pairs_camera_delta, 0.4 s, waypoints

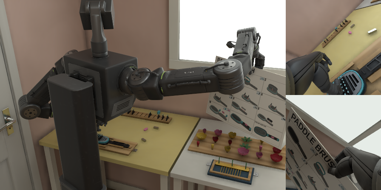R 474 -103 1379, 4 92 40, 68 -32 66, 0, tips 12 30 105, 16 42 105, 4 41 103, -11 38 102, -23 41 92. L -227 192 1779, 3 92 40, -40 38 -83, 28, tips 13 -11 90, 13 -68 91, 5 -37 63, -9 -34 56, -18 -33 50. Base. Camera 1758, -4 -92 -40

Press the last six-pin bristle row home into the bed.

R: position x=+0 y=-1 z=+0 rotation rx=-0.1 ry=-0.1 rz=+0.3 thumb thumb_x=+0 thumb_y=+15 thumb_z=-6 index index_x=+0 index_y=-10 index_z=-4 middle middle_x=-1 middle_y=-1 middle_z=+0 ring ring_x=+1 ring_y=-2 ring_z=-1 little little_x=+0 little_y=+0 little_z=+0 | L: position x=+0 y=+0 z=+0 rotation rx=+0.0 ry=+0.3 rz=-0.8 grip=+1 thumb thumb_x=+0 thumb_y=+0 thumb_z=+0 index index_x=+0 index_y=-1 index_z=+2 middle middle_x=+0 middle_y=+0 middle_z=-1 ring ring_x=+0 ring_y=+0 ring_z=+0 little little_x=+0 little_y=+0 little_z=+0 | base forward=+0 left=+0 turn_left=+0.0
